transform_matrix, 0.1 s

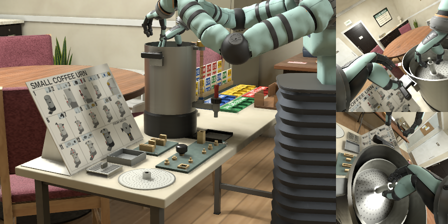R 555 -76 287, 3 -1 -100, 91 41 2, 28, tips 13 18 105, 21 58 105, 6 58 105. L 591 44 372, 6 -35 -93, -82 51 -25, 41, tips 13 -12 104, 20 -65 105, 6 -66 106. Base. Camera 311 1824 548, 13 -96 -24, -99 -13 0
right matrix: -0.411 0.911 0.031 0.555 0.911 0.412 -0.015 -0.076 -0.026 0.023 -0.999 0.287; gripper: 0.028; thumb: 0.013 0.018 0.105; index: 0.021 0.058 0.105; middle: 0.006 0.058 0.105
left matrix: -0.563 -0.824 0.064 0.591 -0.785 0.509 -0.353 0.044 0.259 -0.249 -0.933 0.372; gripper: 0.041; thumb: 0.013 -0.012 0.104; index: 0.020 -0.065 0.105; middle: 0.006 -0.066 0.106
base: 0.000 0.000 0.000

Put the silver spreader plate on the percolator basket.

right matrix: -0.411 0.911 0.030 0.555 0.911 0.412 -0.016 -0.076 -0.026 0.021 -0.999 0.287; gripper: 0.032; thumb: 0.013 0.017 0.105; index: 0.020 0.061 0.105; middle: 0.006 0.061 0.105
left matrix: -0.563 -0.824 0.064 0.591 -0.785 0.509 -0.353 0.044 0.258 -0.249 -0.933 0.372; index: 0.020 -0.066 0.105
